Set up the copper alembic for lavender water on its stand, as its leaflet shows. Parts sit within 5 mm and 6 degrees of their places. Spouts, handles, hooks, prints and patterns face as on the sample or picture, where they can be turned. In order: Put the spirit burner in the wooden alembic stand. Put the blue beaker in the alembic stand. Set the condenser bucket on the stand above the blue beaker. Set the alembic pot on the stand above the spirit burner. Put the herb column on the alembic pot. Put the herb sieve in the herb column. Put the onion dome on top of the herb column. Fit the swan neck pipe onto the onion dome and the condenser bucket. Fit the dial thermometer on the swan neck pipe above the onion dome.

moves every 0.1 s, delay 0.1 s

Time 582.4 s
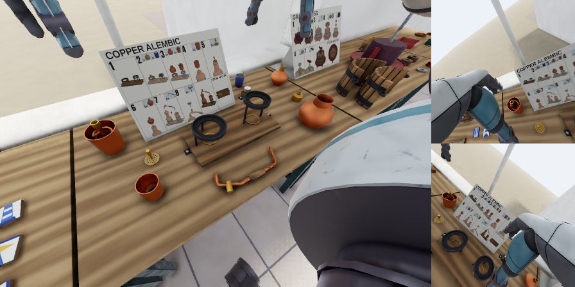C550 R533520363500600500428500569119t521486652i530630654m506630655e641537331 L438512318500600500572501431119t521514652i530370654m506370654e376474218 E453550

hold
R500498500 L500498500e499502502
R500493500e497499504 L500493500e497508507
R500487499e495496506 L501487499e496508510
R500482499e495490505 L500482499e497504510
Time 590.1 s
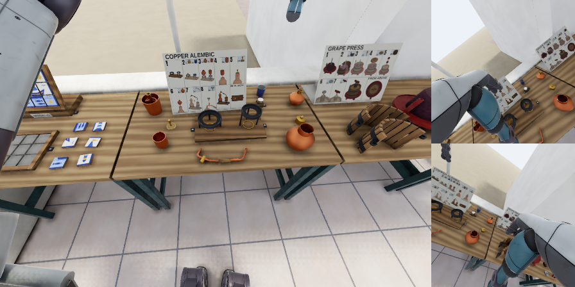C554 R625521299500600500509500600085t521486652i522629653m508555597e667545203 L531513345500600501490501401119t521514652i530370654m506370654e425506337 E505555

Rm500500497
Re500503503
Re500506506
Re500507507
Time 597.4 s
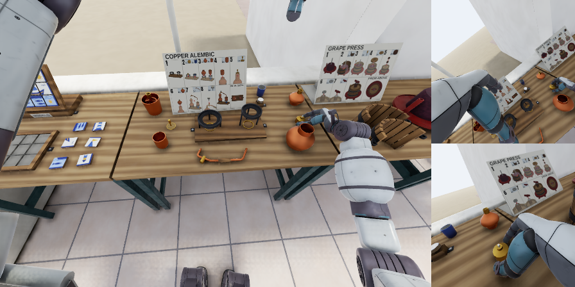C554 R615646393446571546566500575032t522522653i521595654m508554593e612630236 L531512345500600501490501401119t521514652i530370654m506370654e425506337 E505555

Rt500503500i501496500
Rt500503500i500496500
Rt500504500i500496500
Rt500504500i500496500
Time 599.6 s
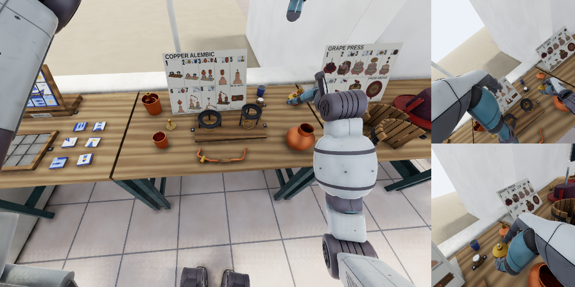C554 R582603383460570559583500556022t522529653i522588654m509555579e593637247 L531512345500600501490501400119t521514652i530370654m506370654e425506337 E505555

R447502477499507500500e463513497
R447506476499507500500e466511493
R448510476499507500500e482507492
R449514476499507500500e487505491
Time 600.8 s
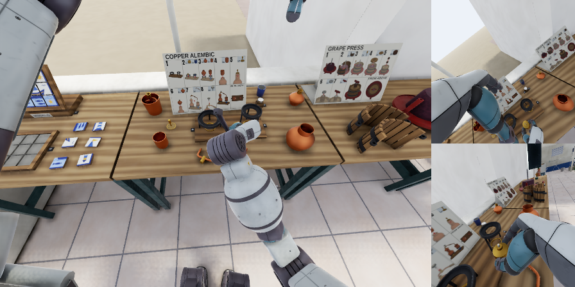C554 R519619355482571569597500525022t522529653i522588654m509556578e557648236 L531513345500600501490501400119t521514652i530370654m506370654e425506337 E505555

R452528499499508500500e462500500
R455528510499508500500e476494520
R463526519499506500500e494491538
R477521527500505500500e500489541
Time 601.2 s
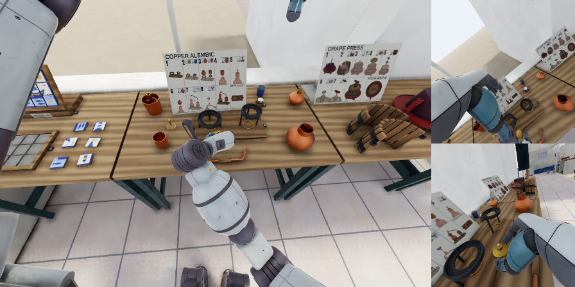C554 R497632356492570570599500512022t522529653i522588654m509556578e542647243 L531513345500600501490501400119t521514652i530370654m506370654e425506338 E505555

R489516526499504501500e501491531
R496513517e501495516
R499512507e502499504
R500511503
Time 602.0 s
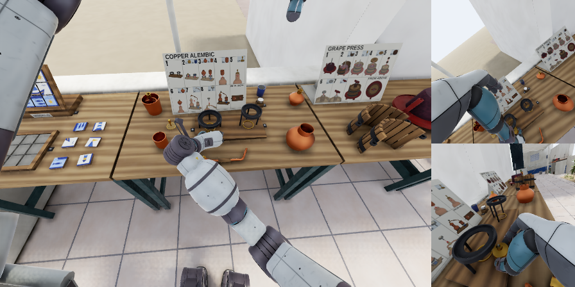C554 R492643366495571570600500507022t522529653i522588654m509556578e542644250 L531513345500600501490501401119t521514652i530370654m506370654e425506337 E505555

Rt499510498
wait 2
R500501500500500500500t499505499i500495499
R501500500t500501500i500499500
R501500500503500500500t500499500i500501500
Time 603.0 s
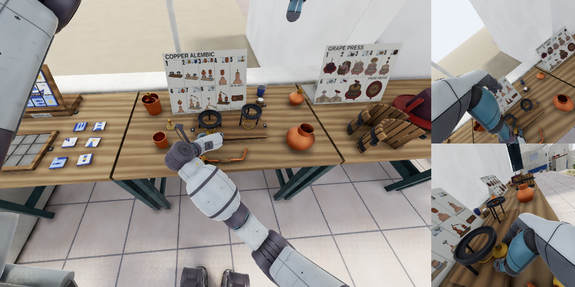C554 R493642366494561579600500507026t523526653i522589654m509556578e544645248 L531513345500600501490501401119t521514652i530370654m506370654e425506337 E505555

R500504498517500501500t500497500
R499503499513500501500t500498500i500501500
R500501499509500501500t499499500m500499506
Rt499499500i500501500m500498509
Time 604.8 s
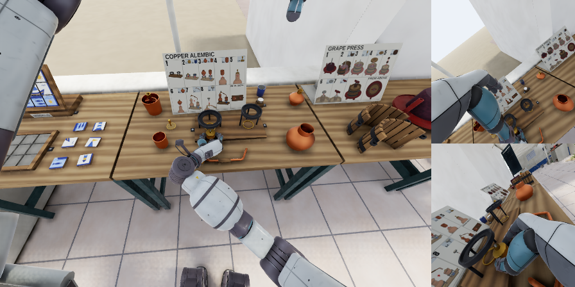C554 R492643365493540591600500507022t521529653i522588654m509554591e551647243 L531513345500600501490501401119t521514652i530370654m506370654e425506337 E505555

Rt500510498i501491499m500500496
Rt501509498m500500496
R500497499503500500500m500500496
R499495499506500500500m500500496e505499502
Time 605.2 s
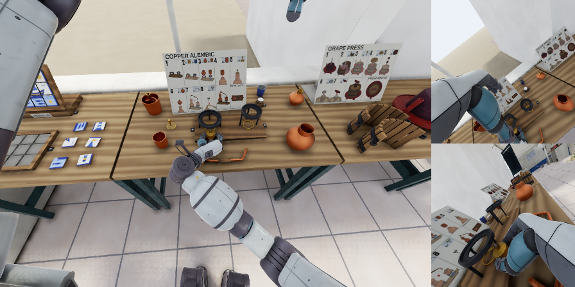C554 R492643365493539592600500507021t521529653i522588655m509553586e551647243 L531513345500600501490501401119t521514652i530370654m506370654e425506337 E505555

R498496504505500500500e502498506
R499498512m500500496e497497510
R498499519e494496513
R498499522e493495515
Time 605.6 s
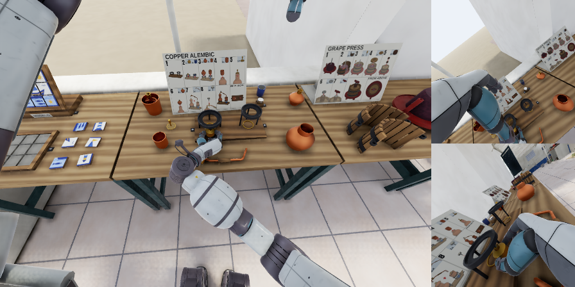C554 R491642370493535594600500507020t521530653i522588655m509554581e551646246 L531513345500600501490501400119t521514652i530370654m506370654e425506337 E505555

R499499521498500500500t501509499i501490498m500501498e493495515
R499500519497500500500e493496515
R498500516496500500500
R499501511496500500500m500502499
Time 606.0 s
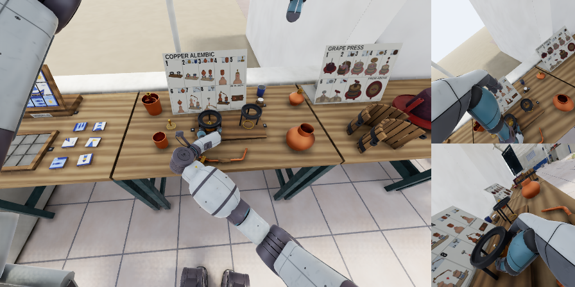C554 R491642378494538592600500507021t521529653i522588655m509555579e547644252 L531513345500600501490501400119t521514652i530370654m506370654e425506337 E505555

R500502507
R500505503499500500500
R500504501
R500502500
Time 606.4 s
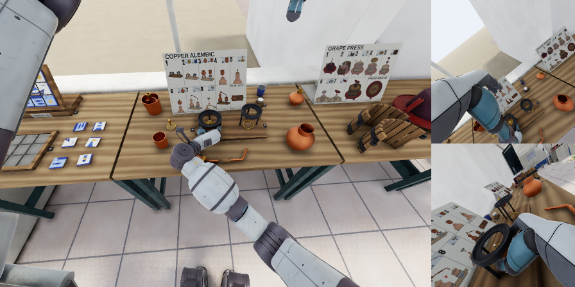C554 R491643380494540591600500507022t521530653i522588655m509556578e546643253 L531512345500600501490501401119t521514652i530370654m506370654e425506337 E505555

hold
R499502500
hold
hold
R500500500
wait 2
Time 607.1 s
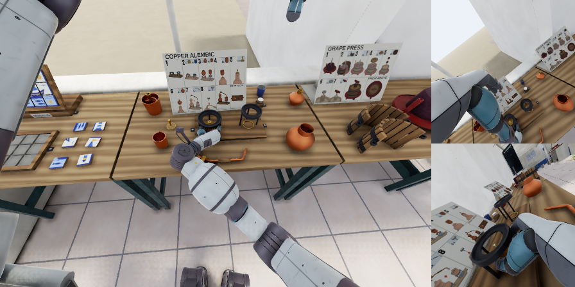C554 R491643380494540591600500507022t522530653i522588655m509556578e546643253 L531512345500600501490501400119t521514652i530370654m506370654e425506337 E505555

hold
R500500500
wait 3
Rt500509498i501491498
Rt500504499i501496499
Rt500499500i500501500
hold
hold
Rt500499500i500501500
Rt500498500i500502500
Rt500494500i499505500m500500502
Rt500494500i499505500m500499507
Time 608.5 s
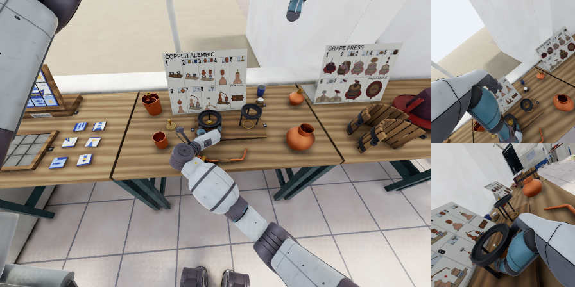C554 R491643380494540591600500507027t522526653i522592655m509556579e546643253 L531512345500600501490501401119t521514652i530370654m506370654e425506337 E505555

Ri499503500m500498509
Rm500498509
R500500496m500500507
R501501490t499500500m500500505
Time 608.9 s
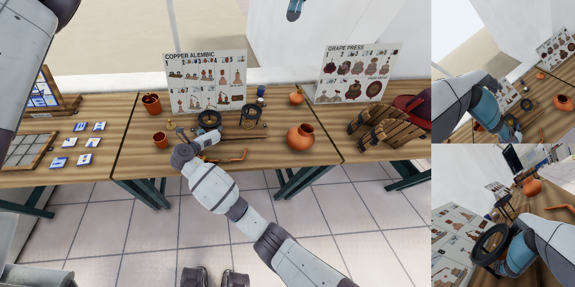C554 R491643379494540591600500507032t522522653i521595655m509554590e546644253 L531512345500600501490501401119t521514652i530370654m506370654e425506337 E505555

R501501483
R502499477
R503495470500498499500e513506482
R504490464499496499500e520506479
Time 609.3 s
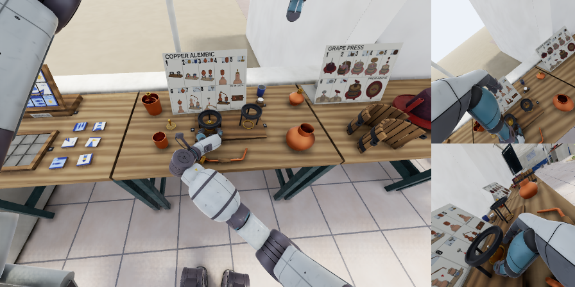C554 R491643369493541591600500508032t521522653i521595655m509554592e550646246 L531512345500600501490501401119t521514652i530370654m506370654e425506337 E505555

R504480461498494499500e523505478
R504469461497492498500e524503481
R509460466497490497500e526501487
R513455475497490498500e528499495
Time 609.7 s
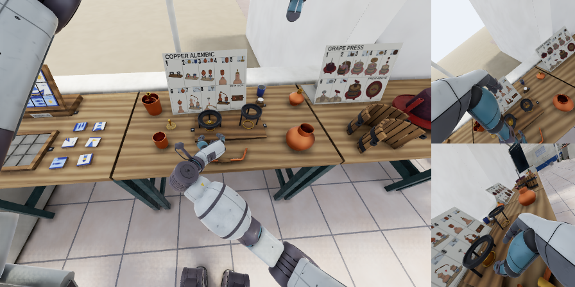C554 R493631353484544588598498520032t521522653i521595655m509554592e560647238 L531512345500600501490501401119t521514652i530370654m506370654e425506337 E505555

R522459494497490498500e531495506
R531466517497490498500e537490517
R537475533497490498500e541486523
R538481541497490498500e543483524
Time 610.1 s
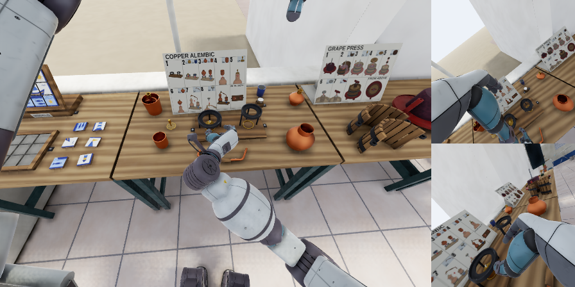C554 R504616357472549583594496534032t521522653i521595655m509554592e575644244 L531512345500600501490501401119t521514652i530370654m506370654e425506337 E505555

R538486543498490498500e543481523
R537488544498490498500e542479522
R536491545497490498500e541477521
R536492547497489498500e539474521
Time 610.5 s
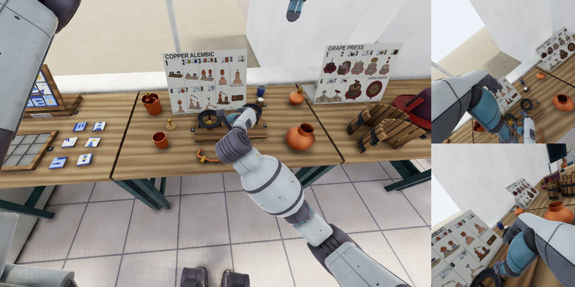C554 R518612373463553577589495546032t521522653i521595655m509554592e588637251 L531512345500600501490501401119t521514652i530370654m506370654e425506337 E505555

R536494547497489498500e538473520
R536496547497490498500e535472520
R536497547497490498500e533471519
R536498547497490498500e530470519
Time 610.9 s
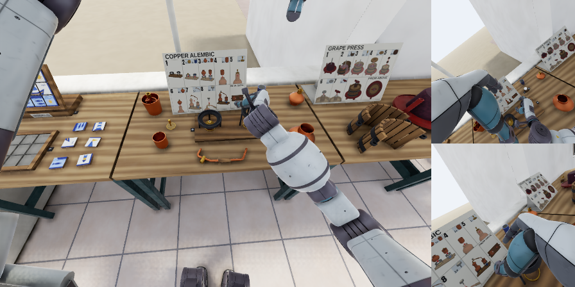C554 R534610395453558566580495560032t521522653i521595655m509554592e607623262 L531512345500600501490501401119t521514652i530370654m506370654e425506337 E505555

R536501547497490498500e528470518
R536504546497490498500e525470518
R537507546497490498500e522470518
R537508546497490498500e518469519
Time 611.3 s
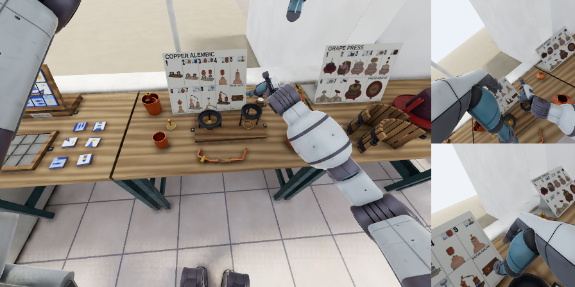C554 R547611412447562557571496570032t521522653i521595655m509554592e615613268 L531512345500600501490501400119t521514652i530370654m506370654e425506337 E505555

R537511545497490498500e515469521
R537514544497490498500e511470522
R537518543497490498500e506471524
R537519542498490498500e501470526
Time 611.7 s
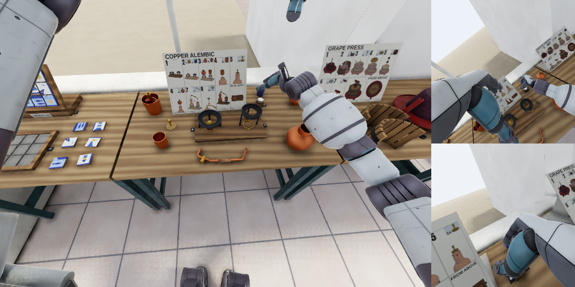C554 R564617432440567544558498582032t521522653i521595655m509554592e622597280 L531512345500600501490501401119t521514652i530370654m506370654e425506337 E505555

R535522539498491498500e496472527
R532522535498492498500e490477529
R527521529498493498500
R520518522498495498500
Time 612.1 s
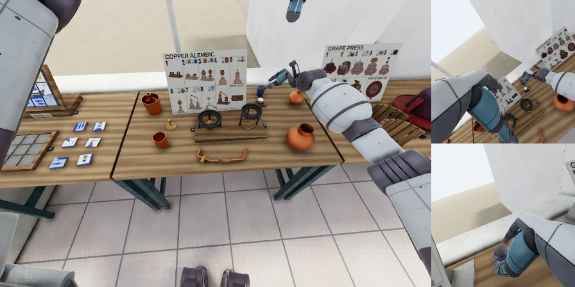C554 R578626446436569534547499588032t521522653i521595655m509554592e619587291 L531513345500600501490501400119t521514652i530370654m506370654e425506337 E505555

R513512514499497499500
R506506506
R503502502500500499500
hold
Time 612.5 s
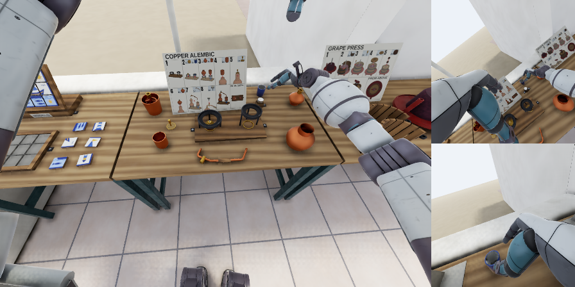C554 R582629450436570531544500590032t521522653i521595655m509554592e615586295 L531513345500600501490501401119t521514652i530370654m506370654e425506337 E505555

hold
hold
hold
R499502500
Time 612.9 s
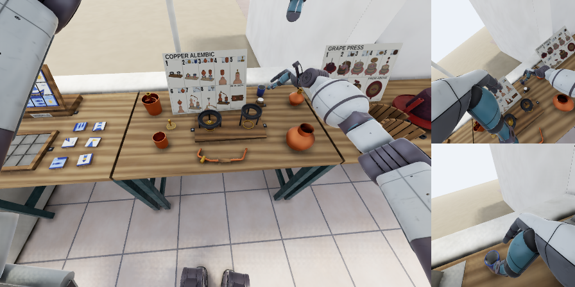C554 R582629450436571531544500590032t521522653i521595655m509554592e615586295 L531513345500600501490501401119t521514652i530370654m506370654e425506337 E505555

R497508499t500496500i500503500
R493516499
R490522499i500503500
R489523501
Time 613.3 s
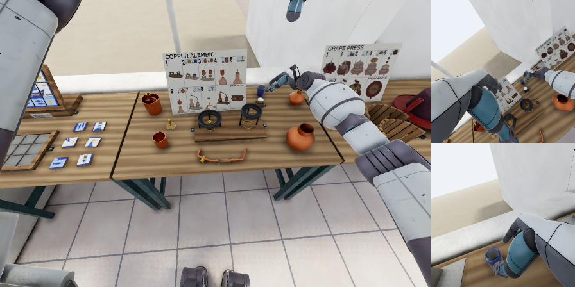C554 R579635449436571531544500590037t521518653i521597655m509554592e613588295 L531513345500600501490501400119t521514652i530370654m506370654e425506337 E505555

R489521503
R488518504
R490515504
R492512504
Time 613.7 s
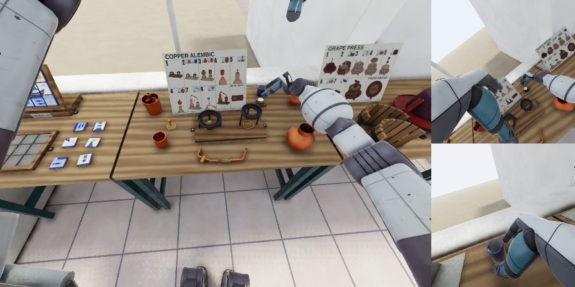C554 R574643451436571531544500590037t521518653i521598655m509554592e607591297 L531512345500600501490501400119t521514652i530370654m506370654e425506337 E505555

R496507503
hold
R500500500
hold
hold
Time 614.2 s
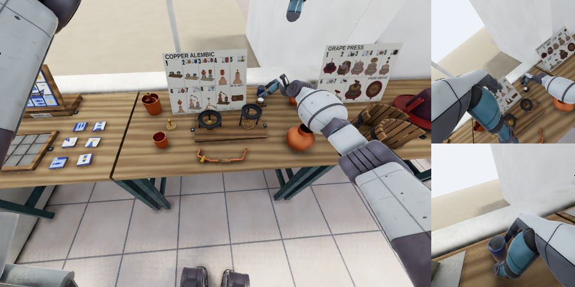C554 R573645451437571531544500590037t521518653i521598655m509554592e605592298 L531513345500600501490501401119t521514652i530370654m506370654e425506337 E505555

hold
Li502500500m501500500
Li503500500m502500500
Li503500500m503500500
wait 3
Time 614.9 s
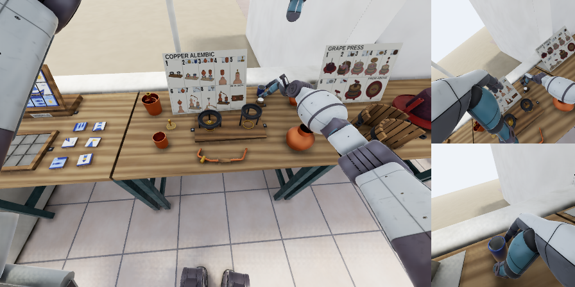C554 R573645451437571531544500590037t521518653i521598655m509554592e605592298 L531513345500600501490501401119t521514652i533371654m509370654e425506337 E505555

hold
Rt500503500i500498500 Lt500499500i500504501m500502500
Rt500506500i500495500 Lt500496501i500505501m500505500
Lt500495501m500505500
Rt501505500i501495500 Lt500494501m500501500
Rt501504500i501495500 Lt500498501m500502500
Rt500504500i500495500
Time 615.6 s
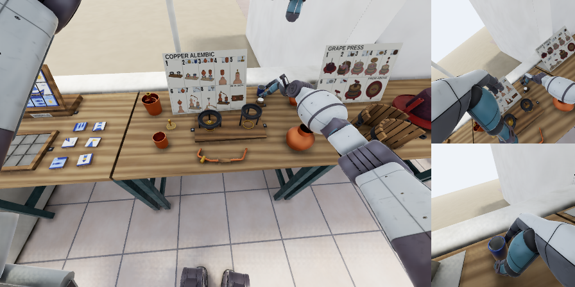C554 R573645451437571531544500590028t521524653i522592655m509554592e605592298 L531513345500600501490501401112t522507653i533376655m509374654e425506337 E505555

Rt500504500i500495500
Rt500504500i501495500
Rt500501500i500499500
Rt500503499i500496499
Rt500507499i500493499m500500496
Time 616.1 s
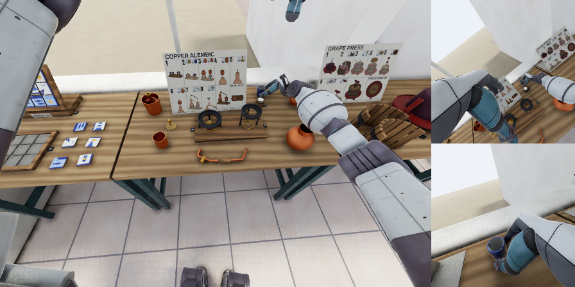C554 R573645451437571531544500590023t522527653i522588655m509554592e605592298 L531513345500600501490501401112t522508653i533376655m509376654e425506337 E505555

Ri501493499
R500498500t501508499i501493499m500500496 L499501501
R500490500i501492499m500500496e507494500 L493506504500501500500e485496496
R500479498500501500500t501508498m500500496 L485512509500503500500e469491492
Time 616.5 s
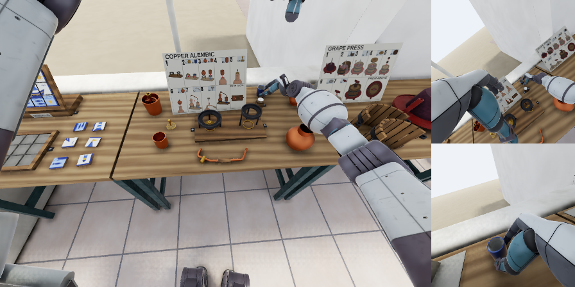C554 R573644451436571531544500590021t521528653i522587655m509554587e606591298 L530514346500600501489501401112t522508654i533376655m509376654e422505337 E505555

R498465492500505500500t500509498i501491498m500500496 L474519515500505500500e452487486
R494457485499509500500t501509498m500500496 L466525519500507500500
R492452479500510500500t501510499i502489498m500500496 L460528522500508499500e442505482
R492452476500511500500t501510498m500500496 L460532524499508499500e444513481
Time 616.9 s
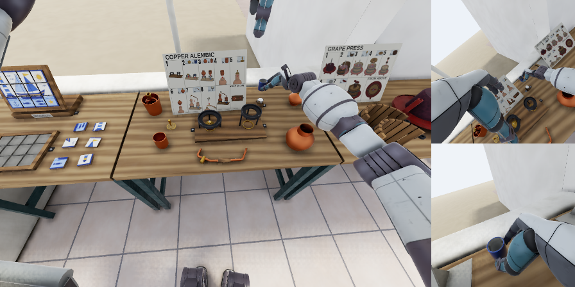C554 R571627446440571538553500585021t521529653i522587655m509554582e616589292 L518524354500600501480501402112t522508654i533376655m509376654e402505331 E505555

R492451474500511500500i501490498m500501497 L460529525500508499500
R491453472500511500500 L460531524500508500500
R489458467499510500500 L460530525500507500500
R487464461499510501500 L460531524500507500500e463535482
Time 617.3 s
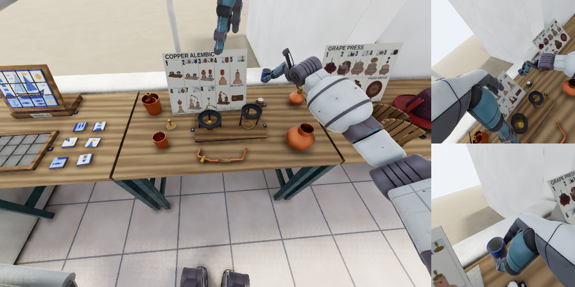C554 R568609436447571547565499576021t521529653i522586655m509555579e622590286 L503535363500600501470501405112t522508654i533376655m509376654e386513325 E505555

R487472455500511501500 L460531524500508500500
R486481451499511500500e510507482 L461531524500508500500
R485489448499510500500e509507482 L461530524500508500500
R485494447499510500500e507510482 L460531523500508500500
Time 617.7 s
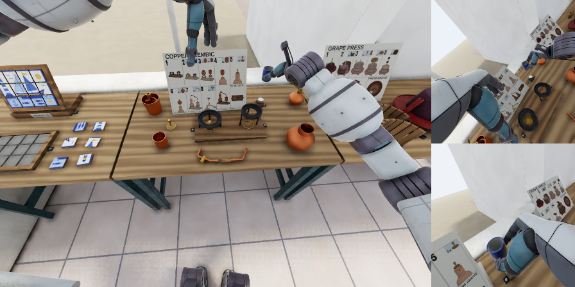C554 R562597415456570556578499562021t521529653i522586655m509555579e627594277 L484549375500600500457500410112t522508654i533376655m509376654e368528314 E505555

R485502446499510500500e503514483 L460532524500507500500
R486504446499511500500e500515484 L461530524500507500500
R486509446498511500500e498516485 L461531524500508499500
R485512447498511500500e495517487 L461531524500508499500
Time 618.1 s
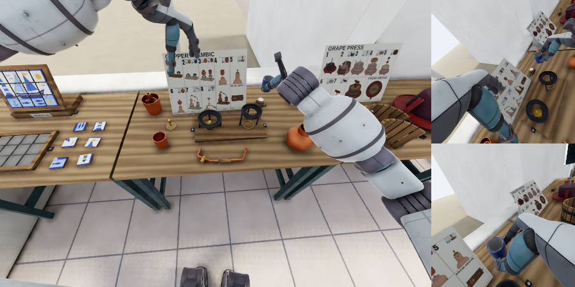C554 R556598392465570563587500549021t521529653i522586655m509555579e628600269 L467562385500600500447500415112t522508654i533376655m509376654e357535305 E505555

R485515448498510499500e492519487 L461531524500508500500
R485518449498511499500e490520488 L461531524500508500500
R485523451499511500500e486522488 L461532523500507500500
R483529455499511500500e483525487 L461532523501507500500
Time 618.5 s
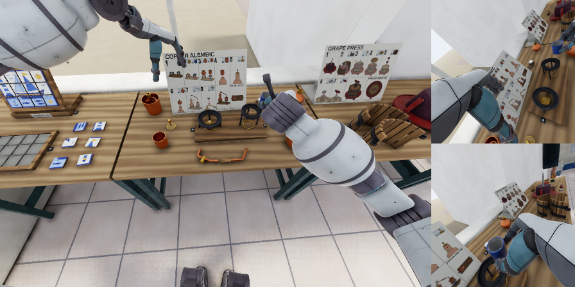C554 R551604370475569568594500534021t521529653i522586655m509555579e624608263 L451576396500600500438500422112t522508654i533376655m509376654e352541299 E505555

R483537463498511500500e478527488 L461532524501508500500
R483544474498511500500e475527490 L462532524500508500500
R485551492498511499500e472525494 L462533523500508500500
R488552507499511499500e471522499 L463533523500508500500
